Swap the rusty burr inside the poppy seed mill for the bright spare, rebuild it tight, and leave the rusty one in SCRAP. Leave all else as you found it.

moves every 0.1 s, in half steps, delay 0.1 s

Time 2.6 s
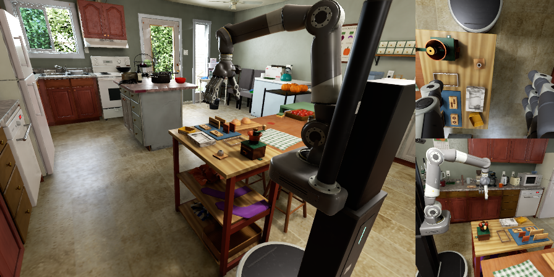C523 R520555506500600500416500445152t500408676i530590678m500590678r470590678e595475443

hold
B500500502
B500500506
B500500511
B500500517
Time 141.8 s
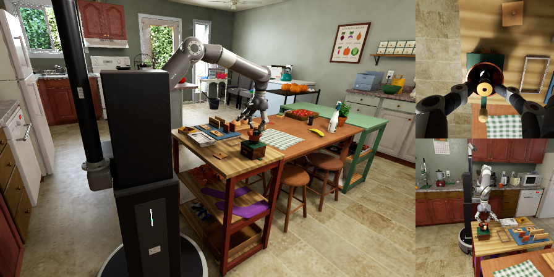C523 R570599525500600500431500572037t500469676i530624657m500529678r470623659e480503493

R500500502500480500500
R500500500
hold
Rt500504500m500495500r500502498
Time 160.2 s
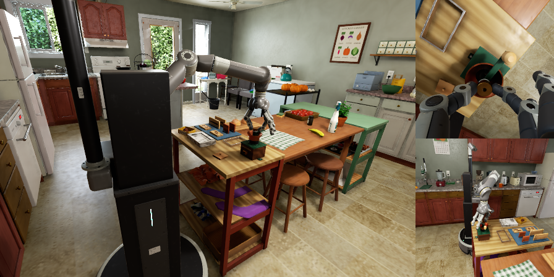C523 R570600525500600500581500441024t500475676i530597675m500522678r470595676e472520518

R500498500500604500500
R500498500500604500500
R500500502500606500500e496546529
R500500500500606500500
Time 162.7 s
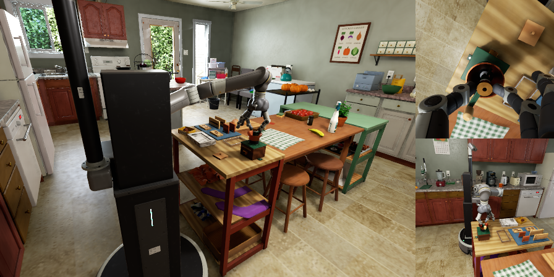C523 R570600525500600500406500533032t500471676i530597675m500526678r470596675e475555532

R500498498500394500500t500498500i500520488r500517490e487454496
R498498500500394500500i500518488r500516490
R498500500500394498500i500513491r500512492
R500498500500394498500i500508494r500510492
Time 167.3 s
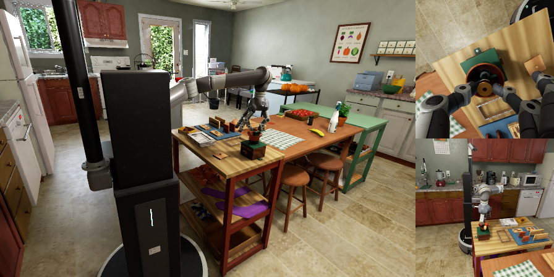C523 R570599525500600500400500491027t500474676i530595676m500524679r470603674e473548531

R500496500t500497499m500503499r500501500
R500496500t500492500i500508496m500508499r500506496
R500490498t500493500i500518490r500512492
R500478498i500520488r500516488
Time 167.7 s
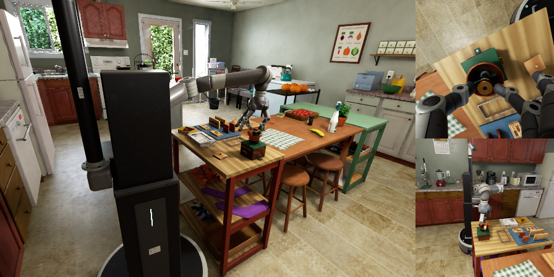C523 R570598525500600500400500492039t500468675i530603672m500531678r470606671e474548531

R500452500i500519488r500514490
R500428500r500507495
R500416498i500508494r500505496
R500420498i500504496r500505495e507458477
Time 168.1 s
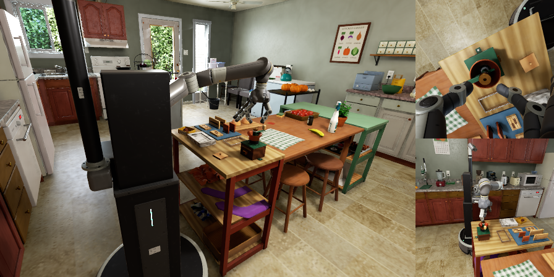C523 R570584525500600500400500492044t500466675i530622659m500533678r470619662e474538527

R500440500r500505496
R500464502i500501498r500505496
R500484500i500503497
Ri500503497
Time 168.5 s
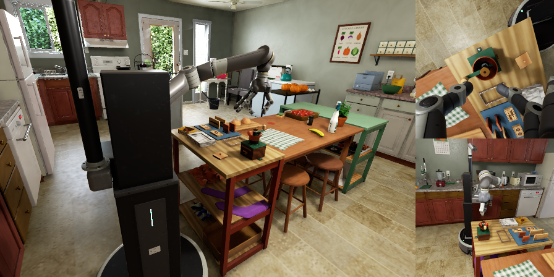C523 R570575525500600500400500492044t500466675i530620661m500533678r470623659e476534524

Ri500503497
R500500500
Ri500506495
hold
Ri500505496
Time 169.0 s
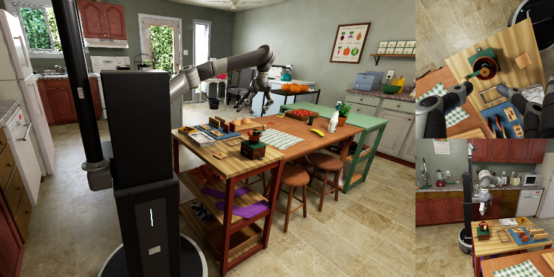C523 R570575525500600500400500492044t500466675i530622660m500533678r470624657e476534524

Ri500503497
hold
hold
hold
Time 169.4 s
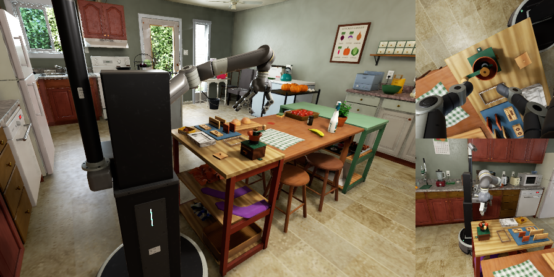C523 R570575525500600500400500492044t500466675i530624657m500533678r470624657e476534524

hold
hold
hold
hold
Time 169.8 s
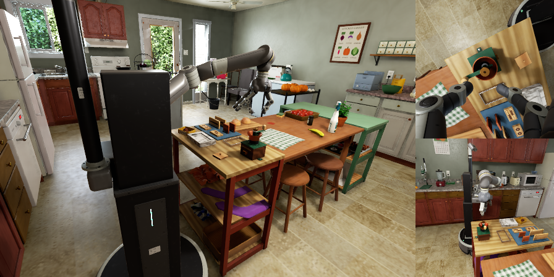C523 R570575525500600500400500492044t500466675i530625657m500533678r470624657e476534524

hold
hold
hold
hold
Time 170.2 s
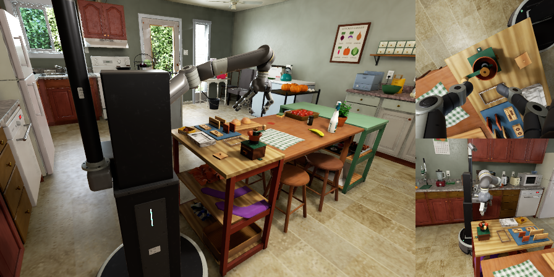C523 R570575525500600500400500492044t500466675i530625657m500533678r470624657e476534524

done
